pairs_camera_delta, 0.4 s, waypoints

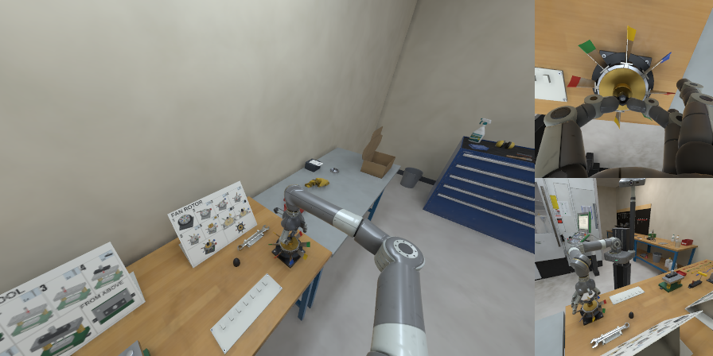R 116 304 922, 0 84 54, 64 -42 64, 11, tips 0 -20 158, 30 95 176, 0 15 160, -30 95 176. Base. Camera 872, 0 -84 -54

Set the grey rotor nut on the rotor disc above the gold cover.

position x=-1 y=+3 z=+0 rotation rx=+0.0 ry=+41.3 rz=+26.5 grip=-11 thumb thumb_x=+0 thumb_y=+7 thumb_z=-3 index index_x=+0 index_y=+0 index_z=+0 middle middle_x=+0 middle_y=-10 middle_z=-5 ring ring_x=+0 ring_y=+0 ring_z=+0
